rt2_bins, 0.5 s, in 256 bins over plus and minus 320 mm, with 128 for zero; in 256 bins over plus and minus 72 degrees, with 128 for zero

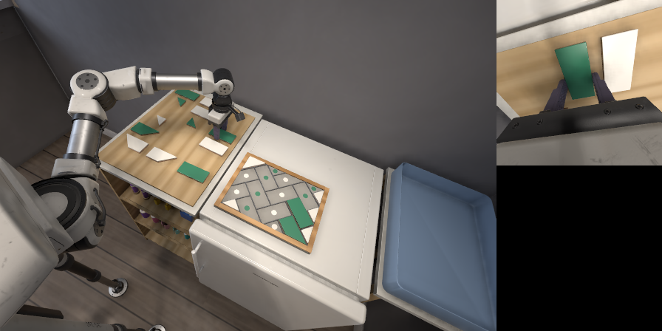R 779 58 877, 0 0 -100, -97 -26 0, 48. Base. Camera 302 -382 1537, 52 31 -80, 65 -75 13

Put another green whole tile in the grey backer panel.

0 128 127 138 128 128 127 168 128 128 128
